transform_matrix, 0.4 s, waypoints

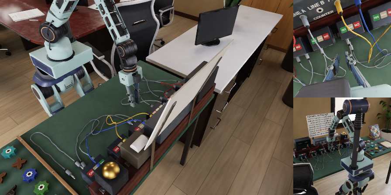R 525 50 114, 17 -2 -99, -9 -100 0, 23. Base. Camera 1016 -535 833, -43 60 -67, 79 61 3
matrix: 0.981 -0.093 0.172 0.525 -0.091 -0.996 -0.016 0.050 0.172 0.000 -0.985 0.114; gripper: 0.023
base: 0.000 0.000 0.000

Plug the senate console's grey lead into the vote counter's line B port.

matrix: 0.979 -0.106 0.172 0.528 -0.105 -0.994 -0.016 -0.013 0.173 -0.002 -0.985 0.087
